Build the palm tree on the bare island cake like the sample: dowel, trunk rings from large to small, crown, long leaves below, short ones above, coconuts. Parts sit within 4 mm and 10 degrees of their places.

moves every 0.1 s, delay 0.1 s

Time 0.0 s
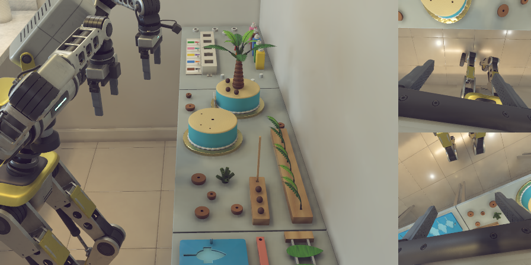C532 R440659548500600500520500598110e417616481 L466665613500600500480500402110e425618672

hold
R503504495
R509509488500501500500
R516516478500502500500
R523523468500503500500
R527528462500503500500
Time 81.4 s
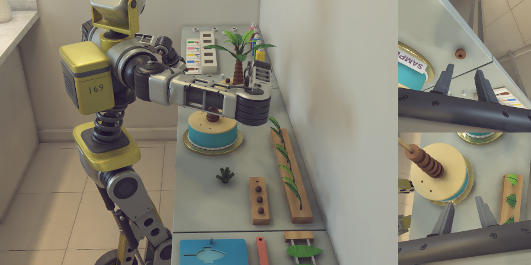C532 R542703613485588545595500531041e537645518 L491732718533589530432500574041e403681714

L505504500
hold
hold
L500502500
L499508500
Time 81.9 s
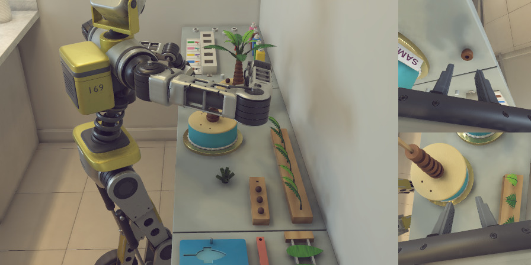C532 R542703613485588545595500531041e537645518 L494734718531588535426500567041e405683713

L499515499
L499519499
L500518500
L500514499
L500509500
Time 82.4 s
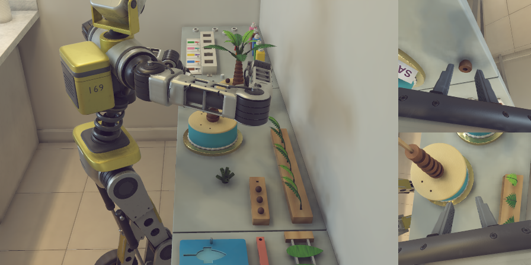C532 R542703613485588545595500531041e537645518 L493743718531588535426500567041e405686710

L500504500
hold
hold
L500500500501500500482
hold
hold
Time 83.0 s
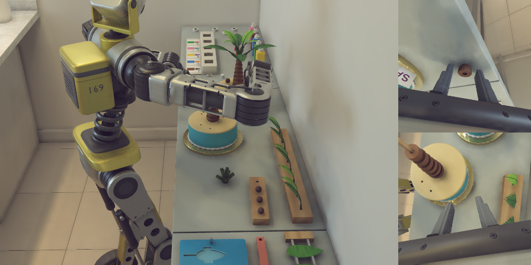C532 R542703613485588545595500531041e537645518 L493744718531588535426500567029e405687710

hold
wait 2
L500492500
L500484500
L500479501
L500479498
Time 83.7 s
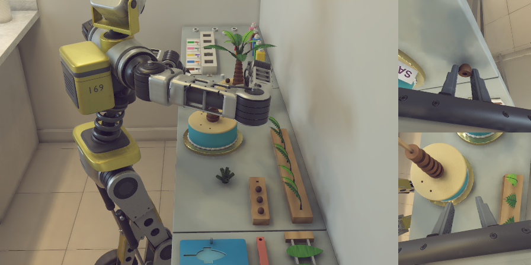C532 R542703613485588545595500531041e537645518 L493739718531588535426500567024e405685711

L504478486500505500500
L509477471499510500500
L513474459500514500500
L515470451500517500500e521503502
L515467448500519500500
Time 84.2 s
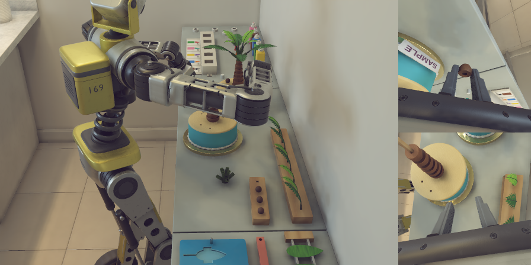C532 R542703613485588545595500531041e537646518 L497726704537588530438500578024e411685713

L515467447500521500500
L516468447500524501500
L516467447500527501500
L515467446499530500500
L515467445499534500500
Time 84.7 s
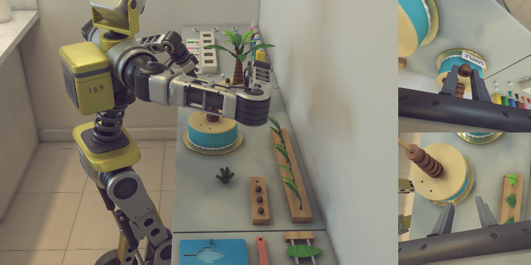C532 R542703613485588545595500531041e537646518 L505708675546588511477499597024e430687711

L514467445500537500500
L514468446500540500500
L512469447499540500500
L511470451499537500500
L508477462499529500500
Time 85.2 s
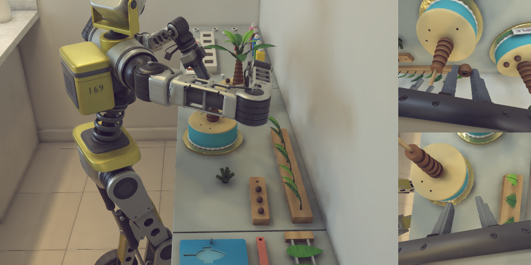C532 R542703613485588545595500531041e537646518 L511691646542588479546500589024e454680705

L505485475499519500500
L502492488500510499500
hold
hold
L500500500499499500500
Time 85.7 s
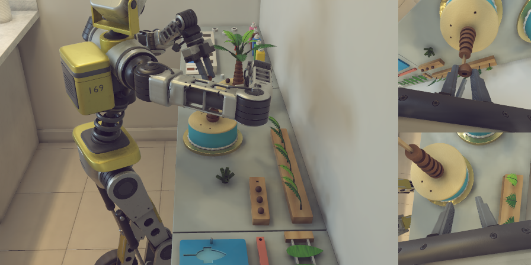C532 R542703613485588545595500531041e537646518 L513685637535588469567499574024e460678702

hold
L501501500
L504501496
L508502492
L509501491
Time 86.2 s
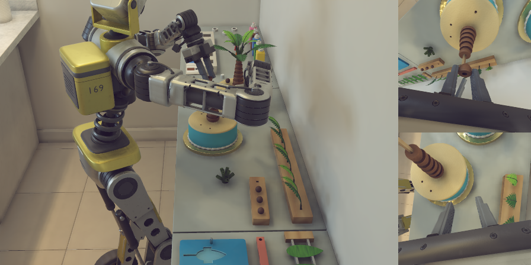C532 R542703613485588545595500531041e537646517 L514685635536588468567500575024e461678701

L508502492
L505504495
L502506498
L500507500
L499509500
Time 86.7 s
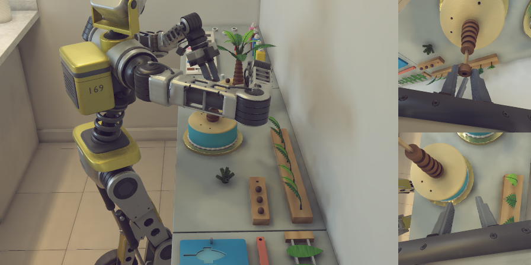C532 R542703612485588545595500531041e537646517 L517687633536588469567500575024e463678699

L500515501
L500521502
L500519502
L500512501
L500506500
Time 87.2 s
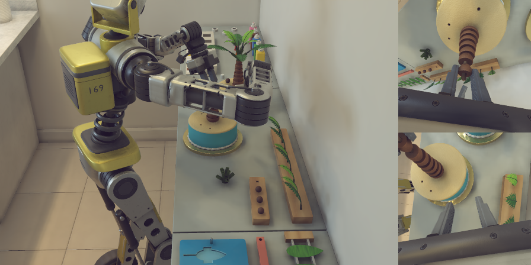C532 R542703613485588545595500531041e537646517 L517695633536588468567500575024e459682700

hold
hold
L500500500500500500513
hold
hold
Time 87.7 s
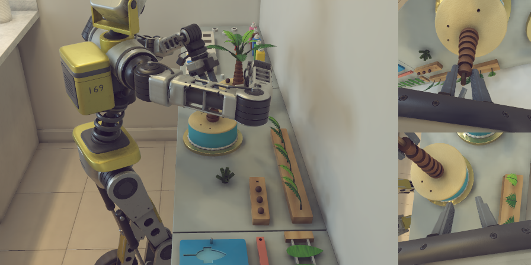C532 R542703613485588545595500531041e537646517 L517696633536588469567500575037e458683700

L500500500
L499499501
L497493503
L495485505
L491477508
L490472512e501489506
